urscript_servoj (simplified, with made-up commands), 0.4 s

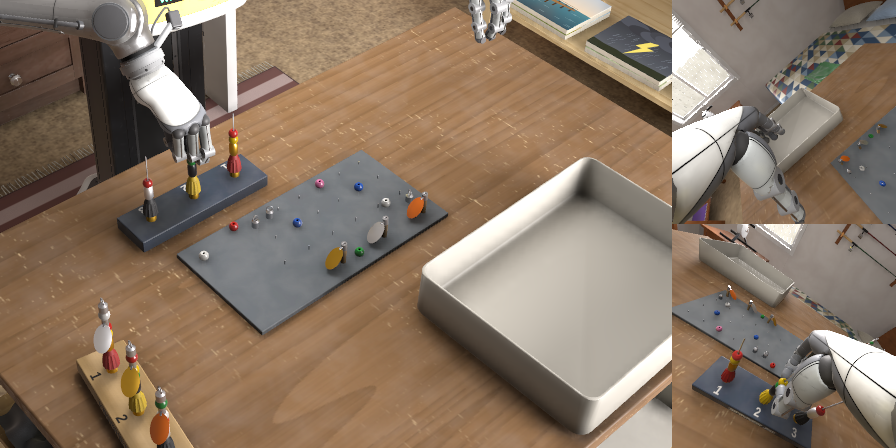R joints 97 86 -85 124 -102 58 -120, 530 -228 103, 1 7 -100, 99 13 2, 3, tips 17 37 122, 19 64 123, 7 48 73, -10 44 66. L joints 99 54 -56 100 77 -97 65, 678 135 323, 0 0 -100, -100 0 0, 104, tips 9 10 133, 25 -112 135, 6 -113 135, -11 -113 131. Torso joints 571. Camera 1686 -809 1203, -58 43 -69, 56 83 5
right: servoj([1.6853, 1.5055, -1.4752, 2.1622, -1.7836, 1.0057, -2.0961])
right: rq_move(248)
right: set_thumb([0.017, 0.037, 0.122])
right: set_index([0.019, 0.064, 0.123])
right: set_middle([0.007, 0.048, 0.073])
right: set_ring([-0.010, 0.044, 0.066])
left: servoj([1.7278, 0.9394, -0.9696, 1.7482, 1.3442, -1.7017, 1.1404])
left: rq_move(0)
left: set_thumb([0.009, 0.010, 0.133])
left: set_index([0.025, -0.112, 0.135])
left: set_middle([0.006, -0.113, 0.135])
left: set_ring([-0.011, -0.113, 0.131])
set_torso([0.571])

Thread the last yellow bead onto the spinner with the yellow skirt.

right: rq_move(242)
right: set_thumb([0.017, 0.035, 0.122])
right: set_index([0.019, 0.066, 0.124])
